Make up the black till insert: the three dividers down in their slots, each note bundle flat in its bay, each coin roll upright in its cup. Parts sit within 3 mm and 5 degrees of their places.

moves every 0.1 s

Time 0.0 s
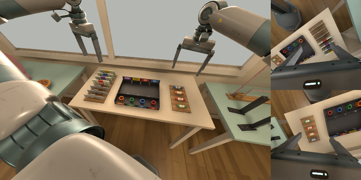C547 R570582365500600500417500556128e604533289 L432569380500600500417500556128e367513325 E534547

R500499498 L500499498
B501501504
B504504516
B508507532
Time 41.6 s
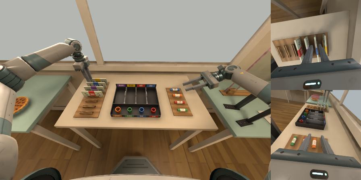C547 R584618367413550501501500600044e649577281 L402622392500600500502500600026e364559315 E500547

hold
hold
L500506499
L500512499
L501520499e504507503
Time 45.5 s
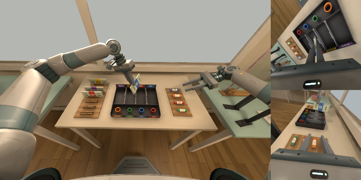C547 R584619367413550501501500600044e649577281 L495611365539592492416539538007e391562333 E500547

L572501478494478493500
L570505479494478493500
L567511479494478494500
L557518483495481494500
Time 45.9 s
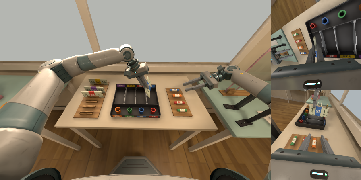C547 R584619367413550501501500600044e649577281 L518613358546589496412546513007e403564337 E500547

L545521486496485495500
L528520491497490496500
L514515495
L504510497
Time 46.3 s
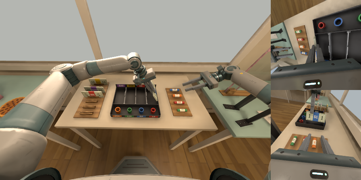C547 R584619367413550501501500600044e648577281 L527619355550587498413550502007e411570338 E500547

hold
hold
hold
hold
L499502499
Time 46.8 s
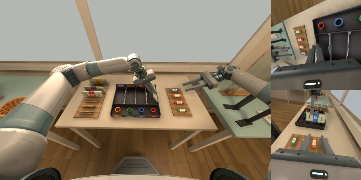C547 R584619367413550501501500600044e649577281 L527620355550587498413550502007e411571338 E500547

L500506499
L500515499
L500522499
L500526499e500515497
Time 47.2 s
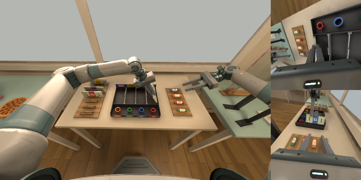C547 R584619367413550501501500600044e649577281 L527626355550587498413550502007e411574338 E500547

L500526499e501515497
L500523499e502511498
L501519499e503511498
L501511499
